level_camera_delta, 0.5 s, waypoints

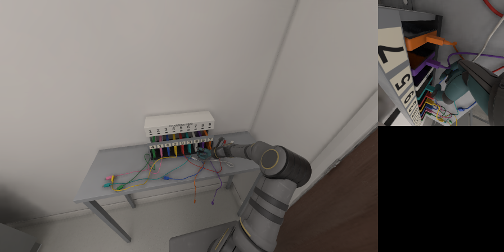R 47 586 537, -91 0 42, 0 100 0, 6, tips 14 26 91, 15 52 92, 5 37 62. Base. Camera 1504, 0 59 81, 100 0 0

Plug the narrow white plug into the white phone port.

R497454474503497495504t500497500i500503500m500500499 B500500500
